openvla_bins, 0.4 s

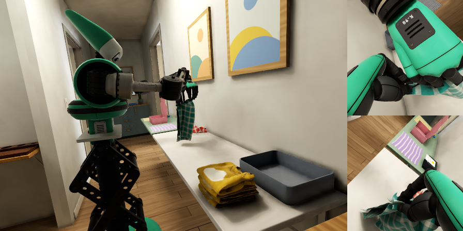R 35 -82 1177, 11 98 15, -32 -11 94, 0, tips 15 36 124, 21 51 126, 9 51 127, -13 47 122, -27 49 109. L 120 -119 1201, 9 98 16, -34 -12 93, 0, tips 16 -43 125, 22 -53 126, 4 -48 125, -12 -47 122, -27 -49 110. Base. Camera 408, -9 -98 -16

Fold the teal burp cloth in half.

135 153 117 128 128 128 0 128 128 128 128 128 128 128 128 128 128 128 128 128 128 128 134 150 116 128 128 128 0 128 128 128 128 128 128 128 128 128 128 128 128 128 128 128 128 128 128
